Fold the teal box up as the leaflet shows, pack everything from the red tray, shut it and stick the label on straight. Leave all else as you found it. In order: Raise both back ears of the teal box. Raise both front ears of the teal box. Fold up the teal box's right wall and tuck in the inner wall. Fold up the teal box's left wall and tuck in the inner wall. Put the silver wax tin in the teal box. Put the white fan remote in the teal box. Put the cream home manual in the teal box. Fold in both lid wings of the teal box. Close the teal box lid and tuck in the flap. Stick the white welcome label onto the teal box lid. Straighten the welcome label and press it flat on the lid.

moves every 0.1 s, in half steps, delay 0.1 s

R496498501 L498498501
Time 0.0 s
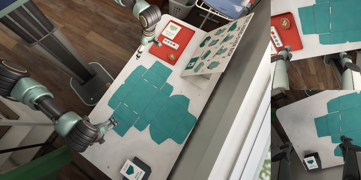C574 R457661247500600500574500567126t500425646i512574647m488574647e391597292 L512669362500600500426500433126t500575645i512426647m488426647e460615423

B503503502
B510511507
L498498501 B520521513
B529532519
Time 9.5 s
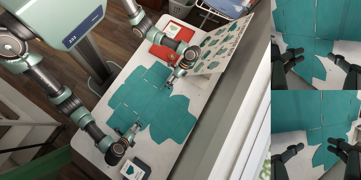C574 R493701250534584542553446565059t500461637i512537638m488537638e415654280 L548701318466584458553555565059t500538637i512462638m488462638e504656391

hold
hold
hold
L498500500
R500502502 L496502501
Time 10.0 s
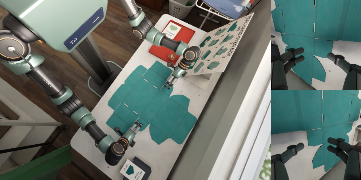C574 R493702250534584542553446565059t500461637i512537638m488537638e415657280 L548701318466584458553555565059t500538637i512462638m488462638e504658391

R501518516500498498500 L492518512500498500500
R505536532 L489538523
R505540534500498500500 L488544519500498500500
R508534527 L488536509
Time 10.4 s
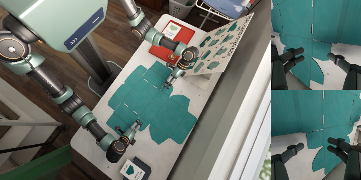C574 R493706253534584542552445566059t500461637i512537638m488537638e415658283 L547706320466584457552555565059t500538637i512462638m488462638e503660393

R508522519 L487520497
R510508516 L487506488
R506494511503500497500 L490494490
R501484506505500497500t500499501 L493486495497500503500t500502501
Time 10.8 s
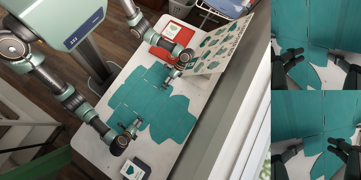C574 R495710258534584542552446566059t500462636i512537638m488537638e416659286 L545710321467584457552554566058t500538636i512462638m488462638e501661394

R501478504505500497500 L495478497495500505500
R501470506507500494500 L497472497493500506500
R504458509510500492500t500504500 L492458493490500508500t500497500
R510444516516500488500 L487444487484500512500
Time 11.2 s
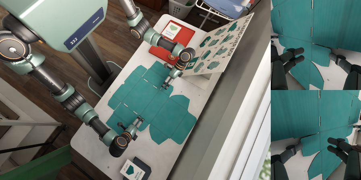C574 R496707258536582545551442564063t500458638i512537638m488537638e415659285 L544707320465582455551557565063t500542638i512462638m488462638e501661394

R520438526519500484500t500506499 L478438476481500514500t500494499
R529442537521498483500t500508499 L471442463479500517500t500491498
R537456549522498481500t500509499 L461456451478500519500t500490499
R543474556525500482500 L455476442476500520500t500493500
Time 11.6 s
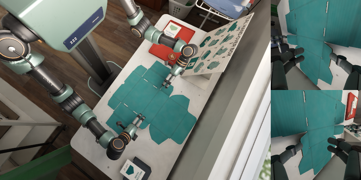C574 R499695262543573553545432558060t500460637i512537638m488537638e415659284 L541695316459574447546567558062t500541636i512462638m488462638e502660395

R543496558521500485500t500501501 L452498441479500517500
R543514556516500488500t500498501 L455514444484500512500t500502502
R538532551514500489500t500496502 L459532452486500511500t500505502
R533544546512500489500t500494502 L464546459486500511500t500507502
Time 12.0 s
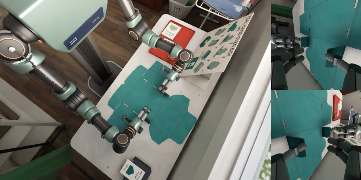C574 R508692274549560563537420547053t500468636i512537638m488537638e419660289 L532693304451561438538579548052t500531635i512462638m488462638e498661390

R524548536510500490500t500495501 L473550469488500509500t500506501
R515544523508500492500t500496501 L482544482491500506500t500505501
R506532511507500494500t500497500 L490532492493500504500t500504501
hold
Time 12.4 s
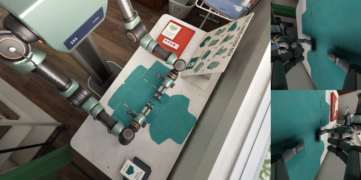C574 R514702281553551567532414541059t500462638i512537638m488537638e422660292 L526702297447552433532585541059t500538637i512462638m488462638e496661386

R492484493495500503500t500498500 L504486507505500497500
R484460481488500511500 L512462518512500491500t500503500
R464450457481500514500 L532450542519500486500
R444456441477500517500 L546456570523500483500
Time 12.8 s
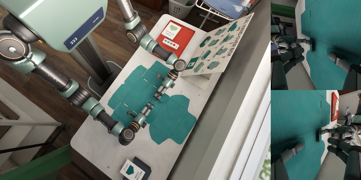C574 R513700280552555566534416543060t500460638i512537638m488537638e421660292 L527700298448555435534583544060t500540638i512462638m488462638e496661387

R418464442477500517500t500501500 L539462596521500483500t500499500
R397472461483500514500 L514470610517500486500
R374482497485500514500 L472482623516500488500t500498499
R363492530486500511500 L438492626514502489500
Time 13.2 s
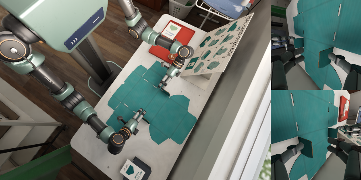C574 R497693268545570556543428555060t500460638i512537638m488537638e411662287 L535693316456570444543571555061t500540638i512462638m488462638e498663398

R360504553486500511500 L414502623514502489500
R366510560488500511500 L411508616514500489500
R382522561490498510500 L416524600512500491500
R404534556490498508500 L423536580511502494500
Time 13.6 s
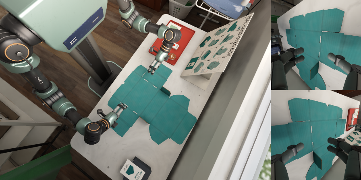C574 R468694277539579548549438562060t500461638i512537638m488537638e381664292 L520694342463579452549561562059t500539637i512462638m488462638e485667423

R434538543491498506500 L440536554509502496500
R461530529495500505500 L460528533505500497500
R483516516498500502500 L481516514
R495506507 L495506505502500500500
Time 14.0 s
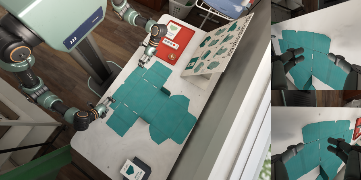C574 R453701286534583543551445566060t500461638i512537638m488537638e364661299 L507701355466584457551555566059t500539637i512462638m488462638e472666436

hold
L500500500
R498498500
hold
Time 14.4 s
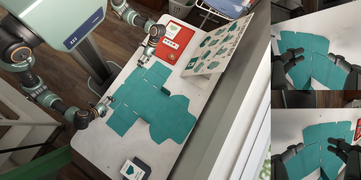C574 R453702287534584543551445566060t500461638i512537638m488537638e364661300 L507702355466584457552554566059t500539637i512462638m488462638e471666436

R498500500 L498500500
R501518504 L495520497
R504540507 L492540493
R506544509 L490544492
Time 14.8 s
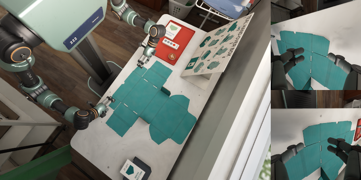C574 R453703287534583543551445566060t500461638i512537638m488537638e364662301 L506703355466584458552554566059t500539637i512462638m488462638e470666435

R506534511 L490534492
R509518512 L490518490
R509506514 L489504488
R506494511502500500500 L492492492498500500500t500501501
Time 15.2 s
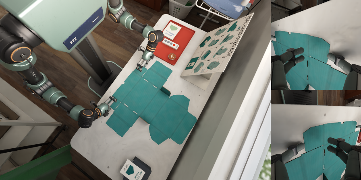C574 R454710289534583543551445566058t500463637i512537638m488537638e368664307 L504710353466584457552554566058t500538636i512462638m488462638e465667431

R504484507503500497500 L495484495495500503500
R501478504505500495500 L497478497495500505500
R501472504507500494500 L497472497493500506500
R504460509510500492500t500503499 L492458493489500506500t500496500
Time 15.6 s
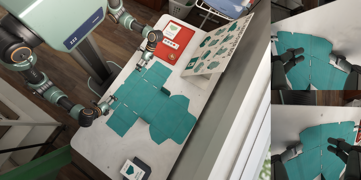C574 R455708290535583544551444565062t500459638i512537638m488537638e368664306 L504708352465583456551556565063t500542637i512462638m488462638e465667431

R510444516516500488500t500504499 L487444488484500512500t500495500
R518438527519500486500t500506499 L478438476481500514500t500493500
R527440537523500483500t500509499 L472442465479500517500t500491499
R537454549524500480500t500510499 L461456451476500520500t500490499
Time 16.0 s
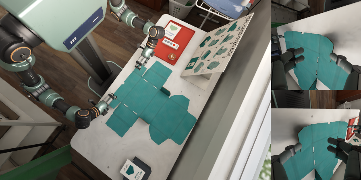C574 R457698292540576551547436560065t500455637i512537638m488537638e365662301 L502698349461577450547564561065t500545638i512462638m488462638e469666434

R543474556525500482500t500507500 L455474444476500520500t500493500
R543496558521500485500 L455496442479500517500
R543512558517500486500t500499502 L455514444483500514500t500502501
R538532553514500489500t500496502 L461532451486500511500t500504502
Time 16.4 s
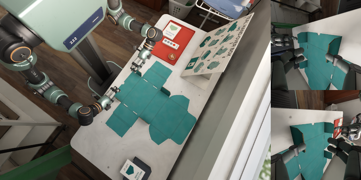C574 R465692302548563561539422549053t500468635i512537638m488537638e370665309 L493692339452563439539577550052t500532636i512462638m488462638e462668426

R535546548512500491500t500494503 L464544457488500509500t500506502
R526548533510500492500t500494502 L475548469490500508500t500506502
R517546521508500492500t500495501 L483546479489500506500t500505501
R506532511507500494500 L492532490493500504500t500505500
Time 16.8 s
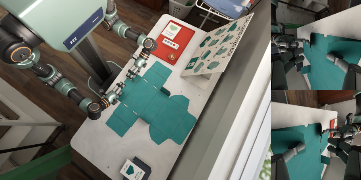C574 R472700312552553567533415542057t500463638i512537638m488537638e379668321 L486700329448554434533584543057t500536638i512462638m488462638e454668417

R501514504t500495502i500503503m500503503 L496516499t500505502i500498503m500498503
R497488495495500503500t500495503 L503488505505500497500t500505503
R493468487486500511500t500494503i500503504m500503504 L510466510514500491500t500506503i500497504m500497504
R489452476481500514500t500495504i500502504m500502504 L522452518519500486500t500507504i500497504m500497504
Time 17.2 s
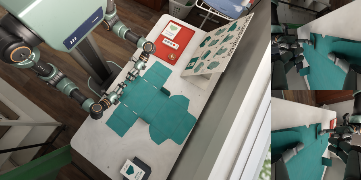C574 R473703313553552567532414541064t500459640i512540640m488540640e380668322 L485703328447553433532585541063t500541639i512461640m488461640e454668416

R480454465477500517500t500498502 L528454527522500481500t500504503
R475472459475500518500t500499505i500503504m500503504 L534474535522500481500t500502505i500497504m500497504
R475496459477500517500t500499503i500502503m500502503 L534496535523500483500t500499503
R485516470483500514500t500497502i500504502m500504502 L526516523519500486500t500501502i500497502m500497502
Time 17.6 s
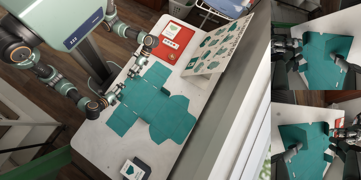C574 R469696306546567558541426553071t500455644i512543645m488543645e379668318 L491696333455568442542573553073t500547644i512457645m488457645e455668415

R500530490488500511500t500497500 L511528504512500491500t500503500i500496500m500496500
R506534501490500508500t500496500i500504500m500504500 L501534494509500494500
R505534503491500506500 L499534494507502492500
R490522512495500503500t500498500 L487522507505500495500t500502500
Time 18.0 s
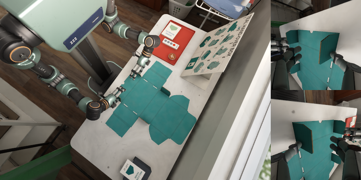C574 R468701302540577551547436560079t500451646i512547647m488547647e383669320 L495701336460577450547564561080t500549646i512452646m488452646e455668412

R474508522 L474508520
R476500520 L476500520
R488498511 L488498509
hold
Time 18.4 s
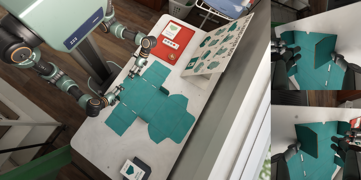C574 R465704305538579549548438562083t500449646i512549647m488549647e380668324 L491704338462579452549561562083t500551646i512452646m488452646e449667412

hold
L500498500t500499499
Rt500501500 Lt500498499
hold
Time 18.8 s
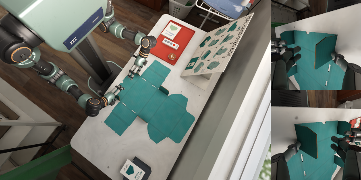C574 R465704305538579549548438562083t500449645i512549647m488549647e380668325 L491704338462579452549561562083t500551645i512452646m488452646e449667412

Lt500498500
Rt500501500 B499500500
Lt500498501 B498500501
B497499501
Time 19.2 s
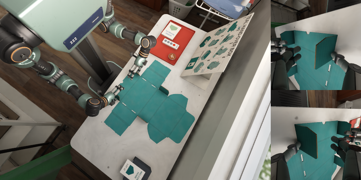C574 R465704305538578549548438562083t500449645i512549647m488549647e380668325 L491704338462579452548561562082t500550645i512452646m488452646e449667412

Rt500502500 B496499501
B494498501
B493498502
B492498503
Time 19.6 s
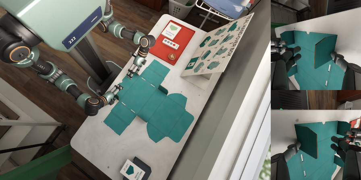C574 R463704306538579549548438562083t500449645i512549647m488549647e379668325 L490704339462579452548561563081t500550646i512452646m488452646e447667413

B492498503
Rt500502500 B491498503
B491497503
B490497503
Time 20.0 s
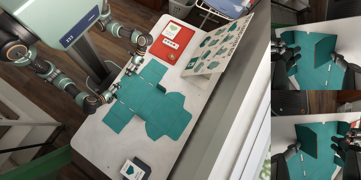C574 R461704308538578549548438562082t500450645i512549647m488549647e376668326 L486704342463579451548561563081t500550646i512452646m488452646e444667415

Rt500502500 B490497503
Lt500499500 B490498503
B490498503
B489497503
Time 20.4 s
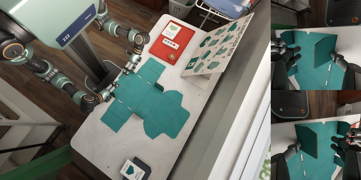C574 R457704310537578550547438563082t500450645i512549647m488549647e372668328 L483704344463579451547561563081t500550646i512452646m488452646e440667417

B489497503
B490497503
B491498503
B491497503
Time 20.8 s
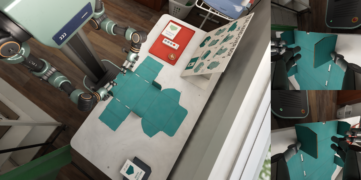C574 R453704312537578550546438563082t500450645i512549647m488549647e369668329 L479704346464579451547561564081t500550646i512452646m488452646e435667419

B491498502
Rt500502501 B492498502
B493498502
B494498502
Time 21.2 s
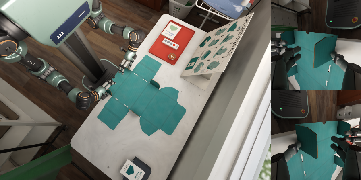C574 R451704314537578550546438564082t500450646i512549647m488549647e365668330 L476704348464579451546561564082t500550646i512452646m488452646e431667421

Rt500502500 B495499501
B496499501
hold
B499500501
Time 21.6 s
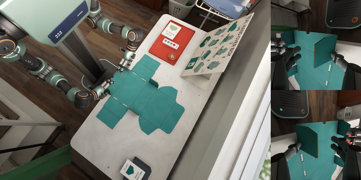C574 R449704315536579550546438564082t500450646i512549647m488549647e363668331 L474704349464579450546561564082t500550646i512452646m488452646e429667422

hold
B499500500
B498499500
Rt500501499 B496499501
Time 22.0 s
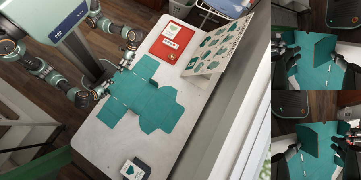C574 R449704315536579550546438564081t500451646i512549647m488549647e363668331 L474704349464579450546561564082t500550646i512452646m488452646e429667422

B495499502
B494498502
B494498502
B493498502
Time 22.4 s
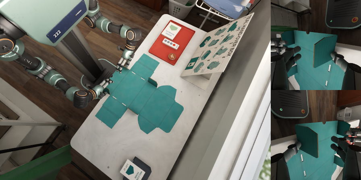C574 R447704316536578550545438564081t500451645i512549647m488549647e362668332 L472704351464579450546561565081t500550646i512452646m488452646e427667423

B492498502
Rt500500501 B491497503
B490497503
B490498503
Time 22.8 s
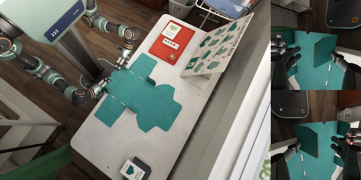C574 R444704318536578551545438564082t500450645i512549647m488549647e359668333 L469704352465579450545561565081t500550645i512452646m488452646e423667424

B490498503
B489497503
B489497503
R498498500 B490497503
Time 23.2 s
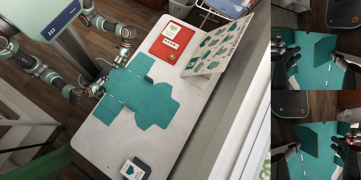C574 R441704320535579551544438565082t500450646i512549647m488549647e355668334 L465704355465579450544561565081t500550645i512452646m488452646e418667426

B490497503
B490497503
B490498503
B491498503
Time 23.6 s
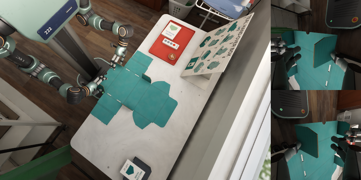C574 R437704322535578551544438565082t500450646i512549647m488549647e351668335 L461704357466579449544561566081t500550645i512452646m488452646e414667428

B492498502
B493498502
Rt500500499 B494498502
B495499502
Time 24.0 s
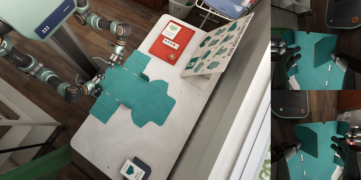C574 R434704323534578552543438566082t500450646i512549647m488549647e348668336 L458704359466579449544561566081t500550645i512452646m488452646e410667429

B496499501
hold
B498499500
hold
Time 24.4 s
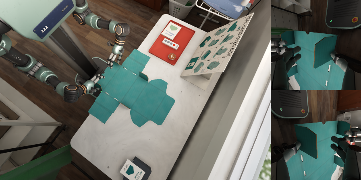C574 R433704324534578552543438566083t500449645i512549647m488549647e347668337 L456704359466579449543561566081t500550645i512452646m488452646e408667430

Rt500501501
hold
hold
Rt500502500 Lt500501500i500498500m500498500
Lt500512500i500488500m500488500
